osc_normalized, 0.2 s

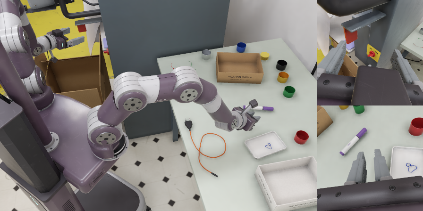R 543 -534 101, 80 -26 -54, -31 -95 0, 20. L 433 356 245, 96 -6 -27, -8 -99 -7, 94. Base. Camera -290 -677 1056, 53 40 -75, 57 -82 -4

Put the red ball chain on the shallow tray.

[0.086, 0.288, -0.004, -0.001, -0.006, 0.175, 0.57, 0.002, 0.001, -0.002, 0.000, 0.000, 0.000, -1.00, 0.000, 0.000, 0.000]
